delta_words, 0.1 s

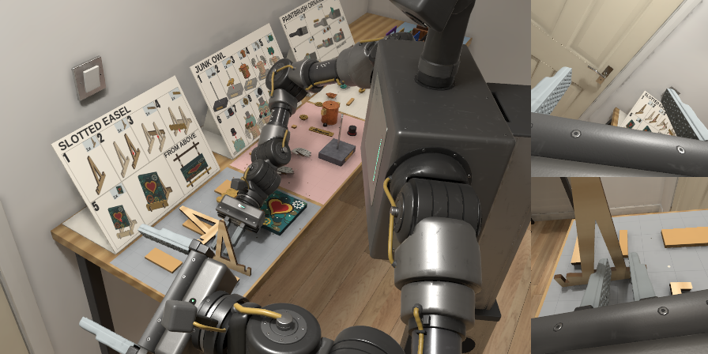R -77 899 899, -45 40 -80, -89 -11 45, 23. L -149 464 412, -86 7 50, 43 -43 80, 110. Base. Camera 1791, 2 61 80, 100 -3 0

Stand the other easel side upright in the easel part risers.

R right 0 open 3 L right 0 B500500500
